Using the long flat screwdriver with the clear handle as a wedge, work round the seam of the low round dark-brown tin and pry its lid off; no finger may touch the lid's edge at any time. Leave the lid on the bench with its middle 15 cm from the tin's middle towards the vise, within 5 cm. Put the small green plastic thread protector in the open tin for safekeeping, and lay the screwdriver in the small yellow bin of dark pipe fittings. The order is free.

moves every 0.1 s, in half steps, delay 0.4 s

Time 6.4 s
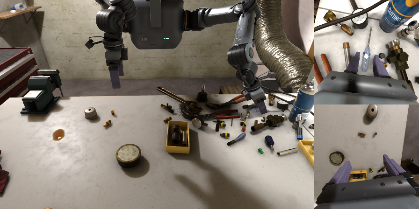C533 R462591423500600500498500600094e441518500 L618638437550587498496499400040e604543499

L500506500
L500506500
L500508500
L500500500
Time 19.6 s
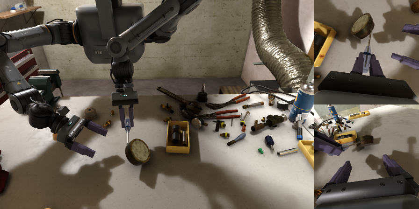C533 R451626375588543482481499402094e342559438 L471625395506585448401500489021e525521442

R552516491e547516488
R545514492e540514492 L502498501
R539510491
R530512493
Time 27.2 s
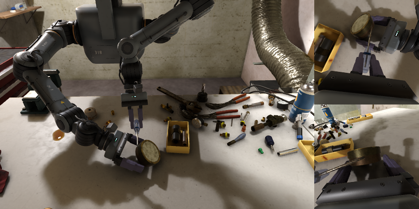C533 R489637368591538483482499402094e377576429 L480625394506586448401500489021e536526443

R500500500
R500500500500500500460
R500500500500500500490
R500500500500500500490
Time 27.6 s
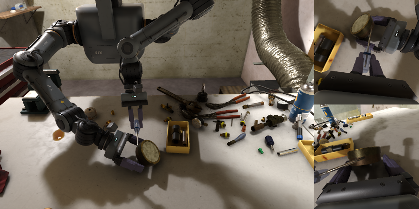C533 R489637368590539483482498402086e377576429 L480625394506586449401500488021e536526443

R500500500500500500490
hold
hold
hold
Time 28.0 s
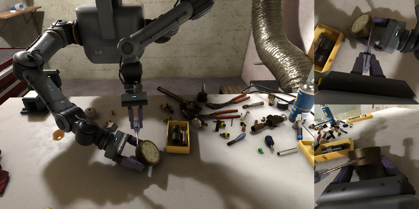C533 R489637368591539483482499402081e377576429 L480625394506586449401500488021e536526443

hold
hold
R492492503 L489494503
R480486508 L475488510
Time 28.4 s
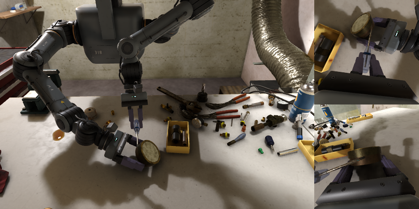C533 R489637368591539483482499402081e377576429 L480625394506586449401500488021e536526443

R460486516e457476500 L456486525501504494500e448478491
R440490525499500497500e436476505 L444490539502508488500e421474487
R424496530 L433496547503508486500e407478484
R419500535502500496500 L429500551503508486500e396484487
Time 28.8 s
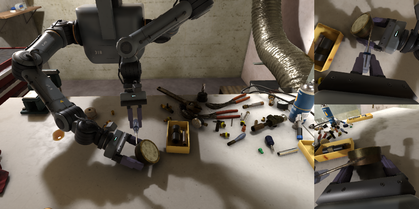C533 R488636369590539483482499402081e376575429 L478624394506585448401500489021e535525443

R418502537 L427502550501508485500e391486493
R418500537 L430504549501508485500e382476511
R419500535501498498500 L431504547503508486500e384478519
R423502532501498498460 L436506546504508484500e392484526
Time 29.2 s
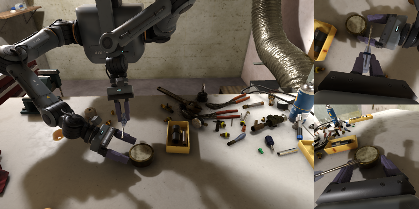C533 R474634375591538482481498402082e362570431 L465622403511585449401509494021e520521441

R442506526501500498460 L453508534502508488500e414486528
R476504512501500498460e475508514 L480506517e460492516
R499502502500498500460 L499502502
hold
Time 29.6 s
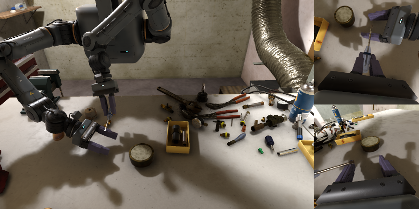C533 R456634383591537483481500402071e345567437 L450623415517584449402520500021e494516443

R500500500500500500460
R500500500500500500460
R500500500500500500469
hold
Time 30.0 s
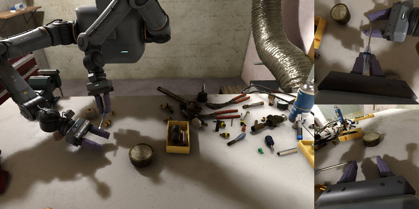C533 R451635386592536483482500402050e338567440 L446625418519584449403524503021e483515447

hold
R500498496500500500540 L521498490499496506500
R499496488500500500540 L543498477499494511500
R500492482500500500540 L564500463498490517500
